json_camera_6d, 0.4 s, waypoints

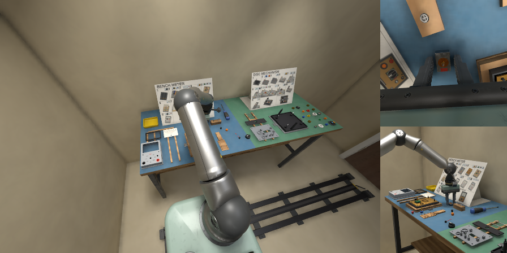R 109 -22 971, 0 66 75, 1 75 -66, 35. Base. Head -14 48. Camera 728, 0 -66 -75
{"arm": {"position": [0.109, -0.022, 0.971], "rotation": [1.000, -0.003, 0.007, 0.006, 0.749, -0.663], "gripper": 0.035}, "base": [0.000, 0.000, 0.000], "head": [-0.245, 0.845]}

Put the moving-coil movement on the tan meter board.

{"arm": {"position": [0.109, -0.022, 0.971], "rotation": [1.000, -0.003, 0.006, 0.007, 0.749, -0.663], "gripper": 0.000}, "base": [0.000, 0.000, 0.000], "head": [-0.245, 0.845]}
